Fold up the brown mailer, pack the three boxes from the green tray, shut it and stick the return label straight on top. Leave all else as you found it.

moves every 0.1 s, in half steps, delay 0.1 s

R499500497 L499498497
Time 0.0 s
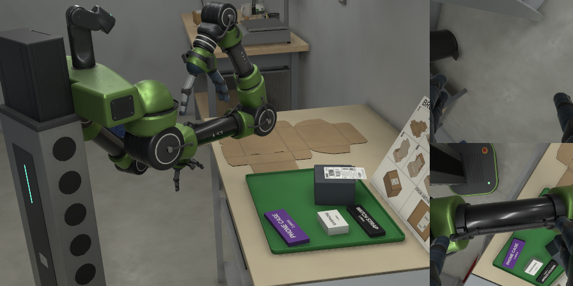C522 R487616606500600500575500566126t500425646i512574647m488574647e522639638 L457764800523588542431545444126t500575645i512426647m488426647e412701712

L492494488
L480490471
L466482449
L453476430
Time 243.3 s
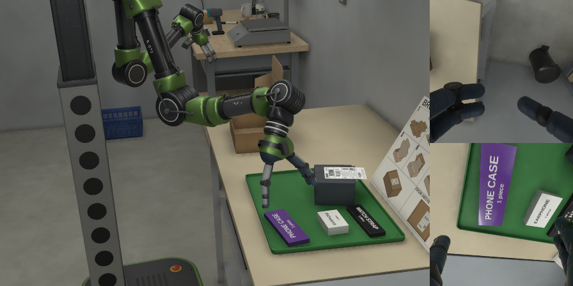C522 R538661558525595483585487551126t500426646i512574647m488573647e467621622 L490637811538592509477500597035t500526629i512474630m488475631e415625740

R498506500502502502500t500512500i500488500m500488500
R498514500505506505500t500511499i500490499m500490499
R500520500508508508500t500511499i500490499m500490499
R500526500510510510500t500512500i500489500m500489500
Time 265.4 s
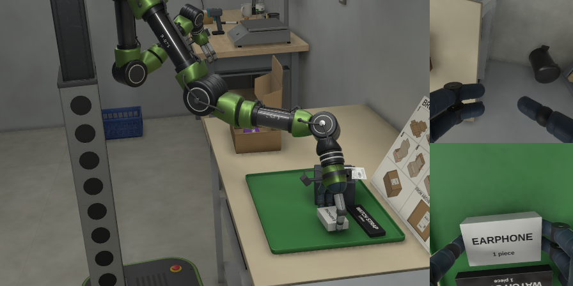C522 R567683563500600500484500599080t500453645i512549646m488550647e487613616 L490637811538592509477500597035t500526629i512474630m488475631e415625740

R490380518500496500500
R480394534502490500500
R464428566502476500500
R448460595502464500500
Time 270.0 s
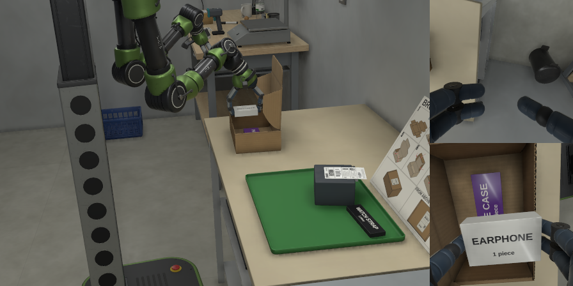C522 R521663725500600500400500494080t500453645i512549646m488550647e456623653 L490637812538592509477500597035t500526629i512474630m488475631e415625740

R533554497
R517564498
R503570497
R498570498
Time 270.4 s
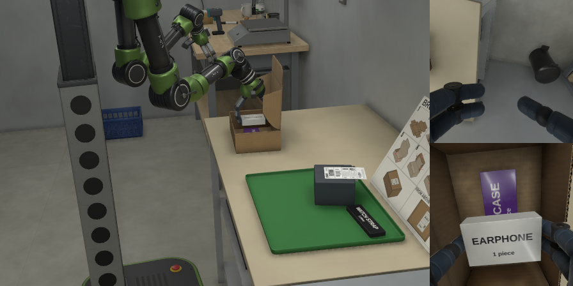C522 R527674725499600499400499494080t500453645i512549646m488550647e458622655 L490637812538592509477500597035t500526629i512474630m488475631e415625740

R498558498
R498542498
R498522498
R498510498
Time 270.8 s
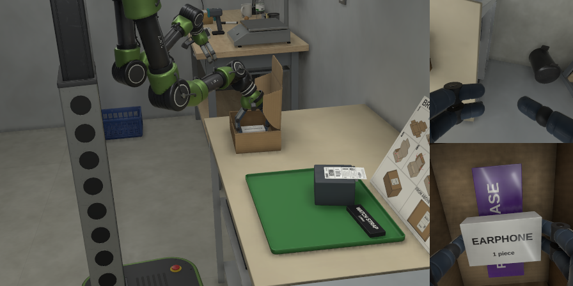C522 R526684725499600499400499494080t500453645i512549646m488550647e458622655 L490637812538592509477500597035t500526629i512474630m488475631e415625740

hold
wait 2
R498500500
R498502500
hold
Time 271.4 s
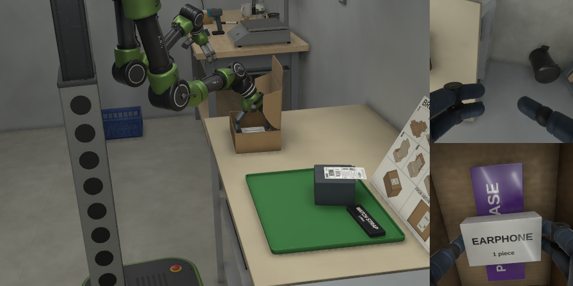C522 R526685725500600499400500494080t500453645i512549646m488550647e458622655 L490637812538592509477500597035t500526629i512474630m488475631e415625740

R498502498
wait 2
Rt500509500i500492500m500493500
Rt500499500i500500501m500500501
Rt500498500i500502500m500501500
Rt500497500i500503500m500502500
Rt500497500i500503500m500503500
Rt500493500i500505500m500505500
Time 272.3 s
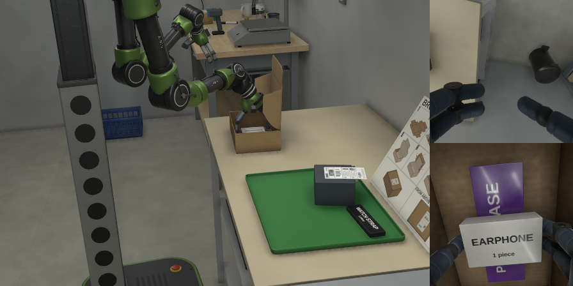C522 R526685725500600499400500494085t500450645i512552647m488552647e458622655 L490637812538592509477500597035t500526629i512474630m488475631e415625740

Rt500495500i500502500m500503500
Rm500501500
Ri500499500m500499500
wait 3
R497466497t500506501i500495500m500495500
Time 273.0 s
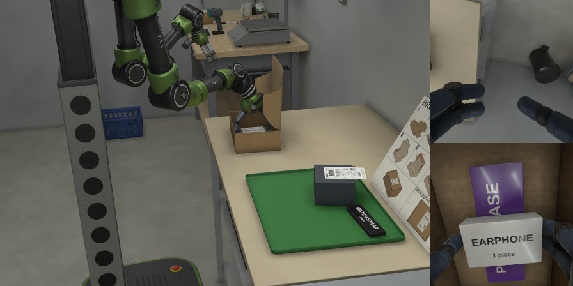C522 R526685725500600499400500494093t500445645i512555647m488554647e458622655 L490637812538592509477500597035t500526629i512474630m488475631e415625740

R494430499502500498500
R482394496i500495500m500495500
R467382492i500499500m500499500
R435398477500498500500t500507500i500495500m500495500
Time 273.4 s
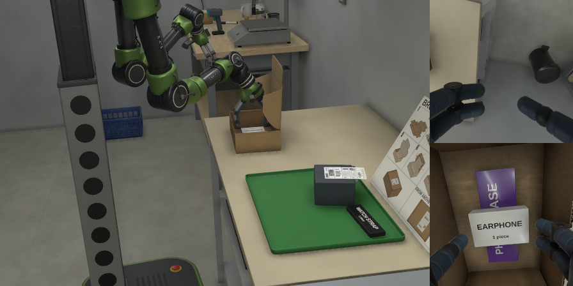C522 R525672725500600501400500494082t500450646i512550647m488550647e457623654 L490637812538592509477500597035t500526629i512474630m488475631e415625740

R412428455t500502500i500498500m500498500
R416458417t500508499i500493500m500493500
R439476381t500497500i500501500m500501500
R462486354i500501500m500501500
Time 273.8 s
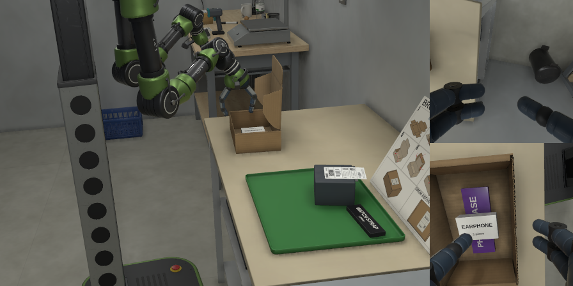C522 R512660716501600501400501493072t500456646i512545647m488545647e450625645 L490637812538592509477500597035t500526629i512474630m488475631e415625740

R476490343t500495500
R485492343
R494492349502506500500
R507492370513534505500
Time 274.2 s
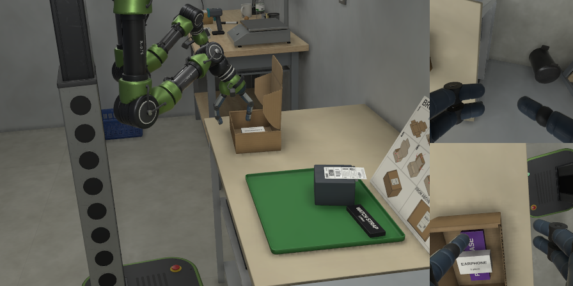C522 R508658688500600501400500493079t500451646i512547647m488547647e436625626 L490637811538592509477500597035t500526629i512474630m488475631e415625740

R524490395526566510500
R539490419538594513500
R549490429542606514500
R554490432544612512500
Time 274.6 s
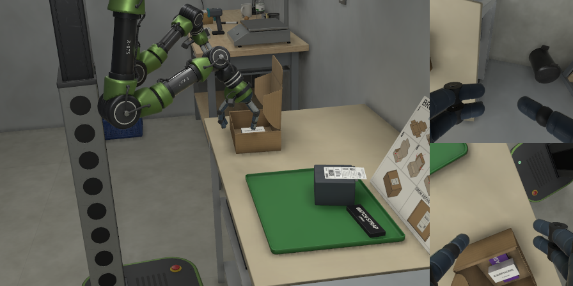C522 R512656670498598520406491533079t500451646i512547647m488547647e424622624 L490637812538592509477500597035t500526629i512474630m488475631e415625740

R554490432544612512500
R554492432545612510500
R554492432543612510500
R555492430543614508500
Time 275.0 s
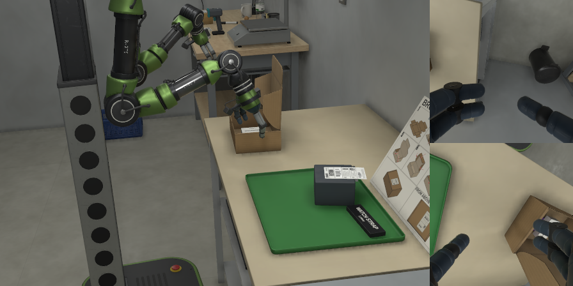C522 R523655659513589544449468580079t500451646i512547647m488547647e425623631 L490637812538592509477500597035t500526629i512474630m488475631e415625740

R555492429541614507500
R558492425540614505500
R559494423540614505500
R561494422538614503500
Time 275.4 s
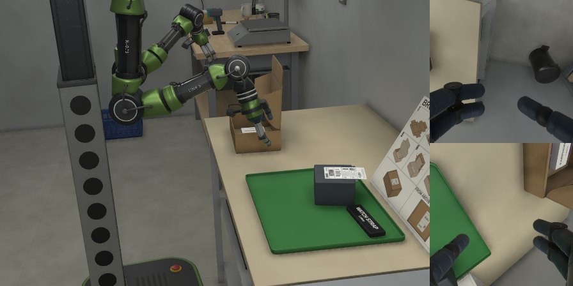C522 R534653646543577546512444582079t500451646i512547647m488547647e429624636 L490637812538592509477500597035t500526629i512474630m488475631e415625740

R563494420538616503500
R564494418536616502500
R565496414536616502500
R567496413534616502500
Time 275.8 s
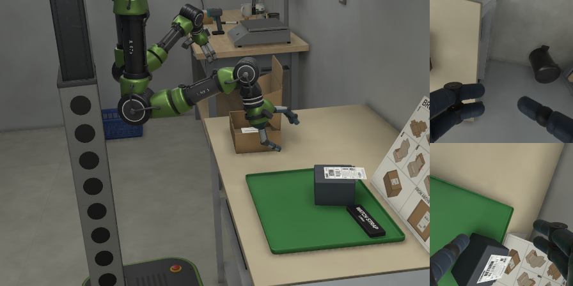C522 R546652631568570523559429540079t500451646i512547647m488547647e436625637 L490637812538592509477500597035t500526629i512474630m488475631e415625740

R567498413535616500500
R567498413533618499500
R565500412533618497500
R565500412533618497500
